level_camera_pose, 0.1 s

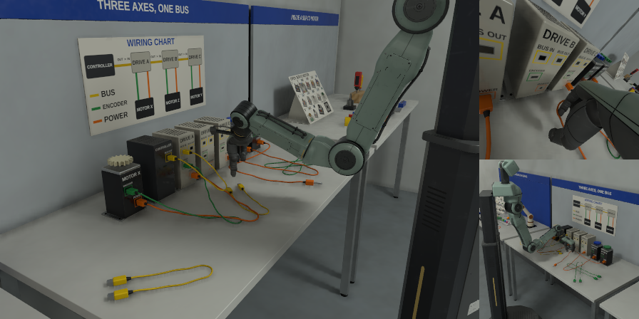R -25 481 1292, -5 100 0, -7 0 100, 17, tips 19 32 149, 20 84 149, 8 52 87, -13 49 80. Base. Camera 521, 0 32 95, 100 0 0
R494620573495600500493500600017t500500500i500500500m500500500r500500500 B500500500

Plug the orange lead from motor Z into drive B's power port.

R494620573495600500493500600016t500499500i500496501m500500501
